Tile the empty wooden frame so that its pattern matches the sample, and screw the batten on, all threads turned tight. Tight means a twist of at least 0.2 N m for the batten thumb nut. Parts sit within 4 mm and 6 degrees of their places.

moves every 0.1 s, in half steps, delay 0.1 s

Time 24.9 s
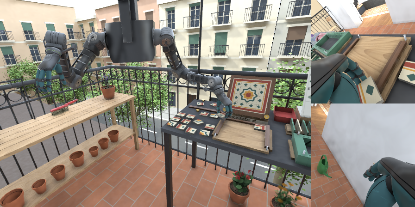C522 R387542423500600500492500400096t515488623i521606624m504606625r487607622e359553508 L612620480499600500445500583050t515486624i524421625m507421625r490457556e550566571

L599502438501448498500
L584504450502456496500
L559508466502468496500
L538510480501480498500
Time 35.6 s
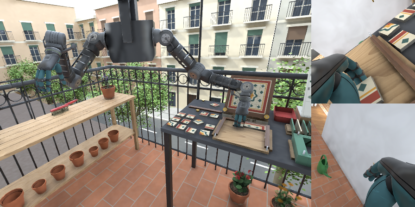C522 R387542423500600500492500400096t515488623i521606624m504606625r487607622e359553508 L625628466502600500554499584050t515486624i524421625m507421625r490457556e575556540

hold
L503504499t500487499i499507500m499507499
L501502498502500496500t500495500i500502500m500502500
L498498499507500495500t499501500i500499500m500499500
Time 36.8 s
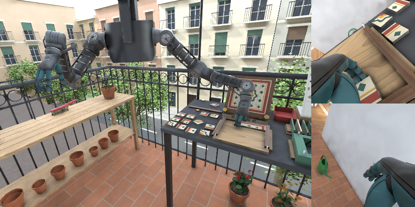C522 R387542423500600500492500400096t515488623i521606624m504606625r487607622e359553508 L628627472511598517553479582063t515492624i524414625m506414625r490460565e578554542

hold
L497496496i500501500r500500501
L491488491
L482474495
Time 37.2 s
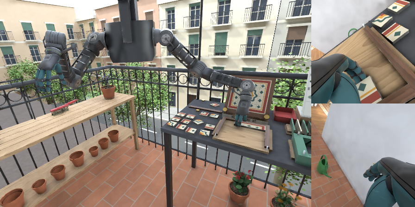C522 R387542423500600500492500400096t515488623i521606624m504606625r487607622e359553508 L628626471511598517553479582063t515492624i524415625m506414625r490460566e578554542

L468464505496502503500
L439472520493502505500
L410486529488502509500e445536573
L386498534485502510500
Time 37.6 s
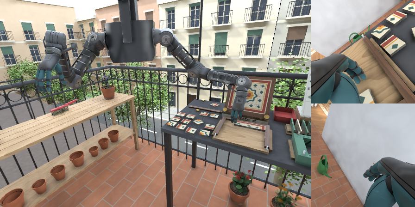C522 R387542423500600500492500400096t515488623i521606624m504606625r487607622e359553508 L616620474508599513554485583063t515492624i524415625m506415625r490460566e572558553

L376500536484504512500
L375500537484504512500
L375500537485502510500
L374502536491502509500
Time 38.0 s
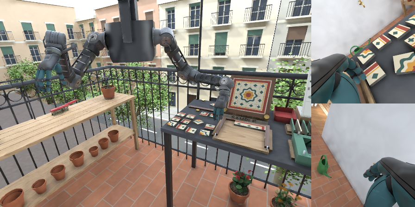C522 R387542423500600500492500400096t515488623i521606624m504606625r487607622e359553508 L590620481502600501556498582063t515492624i524415625m506415625r490460566e555564570

L373502534e434494571
L374500532499504502500e461472577
L378502532500504500500e495450581
L388506531e502452567
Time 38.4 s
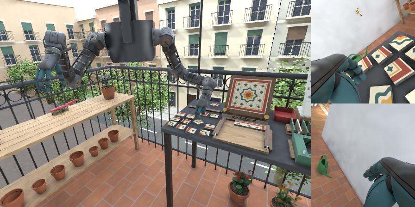C522 R387542423500600500492500400096t515488623i521606624m504606625r487607622e359553508 L564620487501600500558500581063t515492624i524415625m506415625r490460566e546559586

L406512527499502502500e501462548
L431522518e504474527
L458528511e502488513
L481520506e499498502
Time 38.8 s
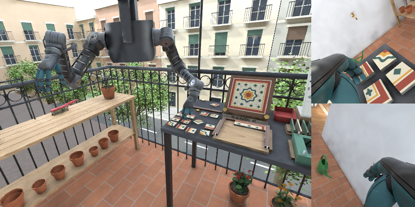C522 R387542423500600500492500400096t515488623i521606624m504606625r487607622e359553508 L549625492500600500559500581063t515492624i524415625m506415625r490460566e547553593

Le498500499
hold
L500500500
L498504499
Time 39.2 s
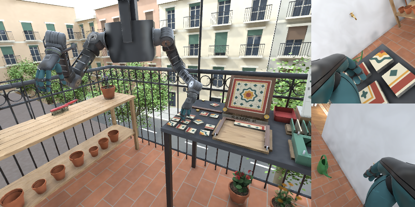C522 R387542423500600500492500400096t515488623i521606624m504606625r487607622e359553508 L548625492500600500559500581063t515492624i524415625m506415625r490460566e546553593

L496524500502500501500
L496542500
L498538499t500495500i500503500m500503500r500500499
L498522499500498500500i500505500m500505500r500501500
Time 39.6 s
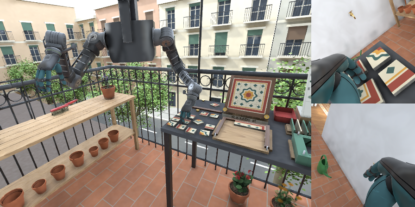C522 R387542423500600500492500400096t515488623i521606624m504606625r487607622e359553508 L548631492500600500559500581061t515491625i524416625m506415625r490460566e546555592

L500510500i500505500m500505500
Lt500496500i500505500m500505500
Lt500501500i500505500m500505500
Lt500495500i500503500m500502500r500499500
Lt501481497i499508499m500507498r500499498
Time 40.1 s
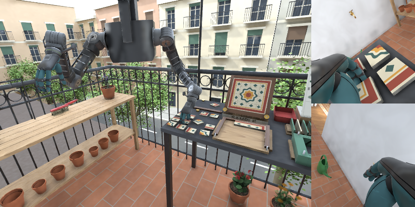C522 R387542423500600500492500400096t515488623i521606624m504606625r487607622e359553508 L547632491499600500558500581052t515488625i524421626m506421625r490460566e546555591

Lt502467493i499514498m500513497r500500497
Lt502467492i498516497m500514496r500500497
Lt502470493i498518497m500515496r500500497
L501494503t502474495i499515498m499514497r500500497
L502482501t502477496i499514498m499512497r500500497
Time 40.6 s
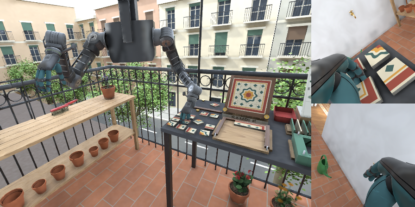C522 R387542423500600500492500400096t515488623i521606624m504606625r487607622e359553508 L547632492499600500558500581049t515485624i524421625m506421625r490460562e546555592

L507464499t502480497i499511499m500510498r500499497
L516454495t501483498i499510499m500508499r500499497e509492505
L543452487t501485498i499509499m500507499r500499497
L570458479500498500500t501486498i499508499r500499498
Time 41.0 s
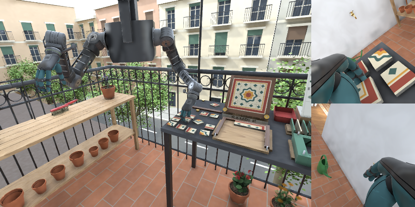C522 R387542423500600500492500400096t515488623i521606624m504606625r487607622e359553508 L550625491500600500558500581050t515487625i524422626m506421625r490459558e548553592

L603468469m500506499
L624482464500498500500r500499499
L634492463500498500500t501484498m500507498r500499499
L634496463498496499500t501483498i499509499m500508498
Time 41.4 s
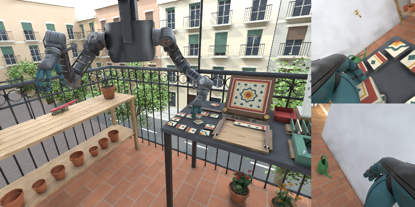C522 R387542423500600500492500400096t515488623i521606624m504606625r487607622e359553508 L575620484499600500557500582050t515487624i524422626m506421625r490457556e561553583

L634498463499496497500
L631500464501496498500
L618500466
L599502472500498500500
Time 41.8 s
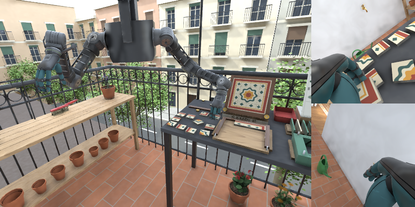C522 R387542423500600500492500400096t515488623i521606624m504606625r487607622e359553508 L599620478499600500555500584050t515487624i523422626m506421625r490457556e572552569

L569506481
L543510487
L521508495
hold
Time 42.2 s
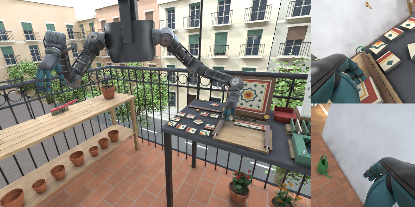C522 R387542423500600500492500400096t515488623i521606624m504606625r487607622e359553508 L612621474499600500554500584050t515487624i523422626m506421625r490457556e577552561

L500500500501498498500
hold
hold
L504514500507500513500
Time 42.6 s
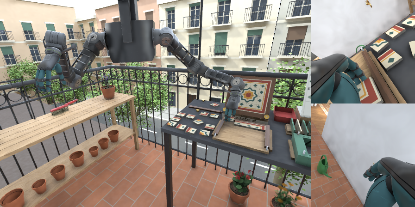C522 R387542423500600500492500400096t515488623i521606624m504606625r487607622e359553508 L612621474500600500554500584050t515487624i523422626m506421625r490457556e577552561

L508528502514502524500
L510526499513500523500
L508518498509500514500
L508512498
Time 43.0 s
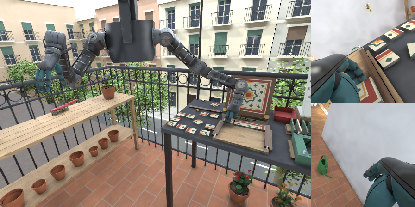C522 R387542423500600500492500400096t515488623i521606624m504606625r487607622e359553508 L613625474487599508554501584050t515487624i523422626m506421625r490457556e580551551

L510506494500500500500
L505506496491500486500
L496512503485500474500
L494510506484500475500
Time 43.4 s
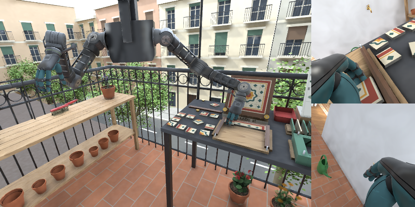C522 R387542423500600500492500400096t515488623i521606624m504606625r487607622e359553508 L614628473491599505554500584050t517487624i524421626m507422625r490457556e578552553

L495506504490500485500t499487499i500507499m500506499
L496500500499500493500t501496500i500502500m500502500
L496498500507500495500t501501500i500499500m500499500
L495492497521500486500t501503500i500496500m500497500
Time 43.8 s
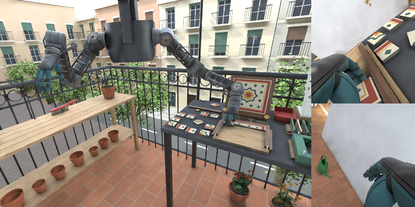C522 R387542423500600500492500400096t515488623i521606624m504606625r487607622e359553508 L614629474502600502554498584052t516488625i524421626m506421626r490457556e576553558

L496488498531498480500t501504500i500495500m500495500
L504490509525498484500t500505500i500494500m500494500r500502504
L516494525t499502500m500496500r500501505
L517500532i500499500r500500506
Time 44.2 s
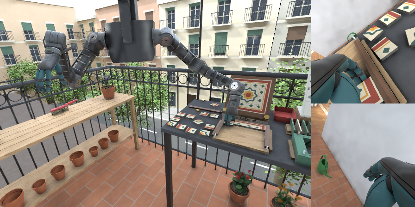C522 R387542423500600500492500400096t515488623i521606624m504606625r487607622e359553508 L615627476512598517552479583063t516493625i524414626m506414625r490458559e580549559

L515500526t499499500r500501506
hold
L504500505r500501503
hold
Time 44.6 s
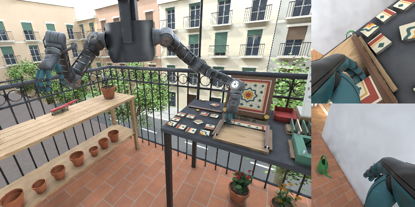C522 R387542423500600500492500400096t515488623i521606624m504606625r487607622e359553508 L617627479511598517552480583063t516492625i524414626m507414625r490460565e580549560

Lm500501500
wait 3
L501502503
Li500502500m500502500
Li500502499
hold
hold
L497494496
L493488492m499502499
